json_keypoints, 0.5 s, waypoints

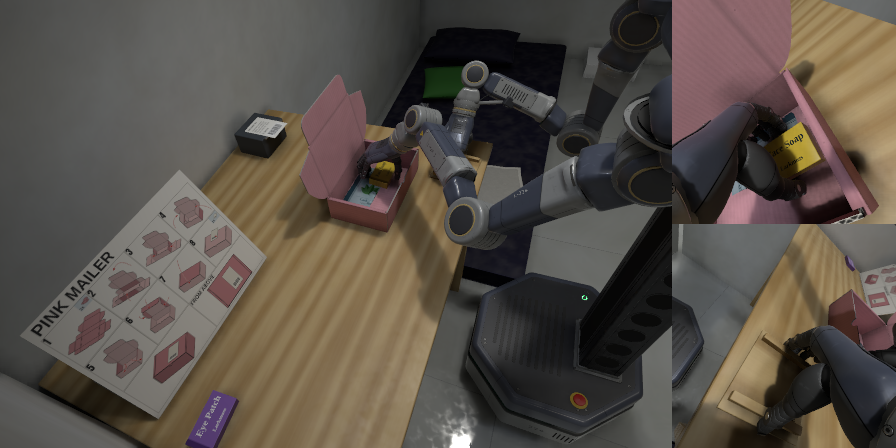R 395 -141 797, 2 2 -100, 11 99 2, 96, tips 15 -12 123, 21 102 125, 4 103 126, -12 101 122, -28 98 105. L 585 -56 803, 1 0 -100, -100 3 -1, 71, tips 15 -3 124, 21 -90 125, 4 -90 125, -13 -90 122, -27 -89 109. Base. Camera 272 753 1613, 34 -56 -76, -91 -38 -14
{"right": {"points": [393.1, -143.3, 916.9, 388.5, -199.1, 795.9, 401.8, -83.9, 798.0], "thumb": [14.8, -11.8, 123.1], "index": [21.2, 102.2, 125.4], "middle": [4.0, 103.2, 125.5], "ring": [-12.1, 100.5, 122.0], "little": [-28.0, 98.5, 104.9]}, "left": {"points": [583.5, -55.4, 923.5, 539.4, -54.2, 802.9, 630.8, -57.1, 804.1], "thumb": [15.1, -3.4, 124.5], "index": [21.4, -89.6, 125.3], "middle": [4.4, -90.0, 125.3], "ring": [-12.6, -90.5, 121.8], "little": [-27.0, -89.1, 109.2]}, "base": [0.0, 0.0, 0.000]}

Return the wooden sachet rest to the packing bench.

{"right": {"points": [393.0, -141.5, 913.2, 388.4, -192.0, 792.6, 400.2, -88.5, 793.8], "thumb": [15.0, 3.3, 127.1], "index": [21.6, 95.9, 127.5], "middle": [3.8, 99.5, 126.0], "ring": [-12.1, 97.7, 122.6], "little": [-28.2, 99.5, 105.4]}, "left": {"points": [584.5, -54.8, 955.7, 540.0, -53.6, 835.1, 632.1, -56.6, 836.4], "thumb": [15.2, -2.9, 124.4], "index": [21.3, -90.0, 125.3], "middle": [4.5, -90.4, 125.3], "ring": [-12.6, -90.9, 121.7], "little": [-27.5, -92.3, 108.2]}, "base": [0.9, 0.0, 0.000]}
